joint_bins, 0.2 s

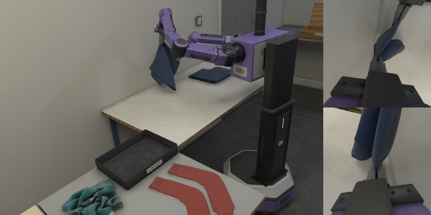R joints 79 -12 115 40 -70 -67 -53, 618 225 226, 13 75 -64, 89 19 41, 9. L joints 119 60 88 85 -51 -111 -18, 588 366 399, 41 -1 -91, -90 -18 -41, 5. Torso joints 752. Base. Camera -1062 1425 900, 76 -46 -46, -56 -82 -10

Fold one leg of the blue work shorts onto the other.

134 131 117 135 121 124 147 14 124 132 126 134 122 136 126 0 128 128 128 128
